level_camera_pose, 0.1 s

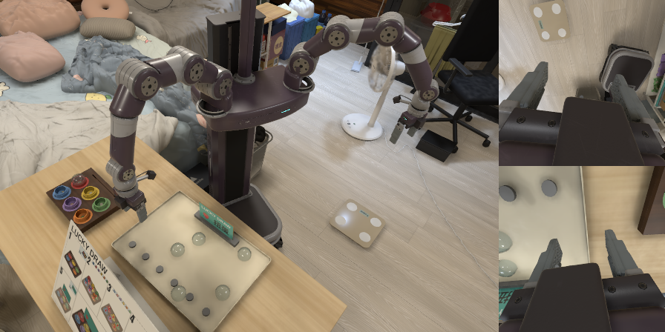R -333 935 638, 0 100 1, -83 -1 56, 65. L 686 830 990, 0 100 0, -88 0 -48, 94. Base. Camera 1023, 5 73 69, 100 -7 0
R417734409500600501417499556065 L671708497500600500412500452094 B500500500

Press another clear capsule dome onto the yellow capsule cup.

R427735402500600500411500546065
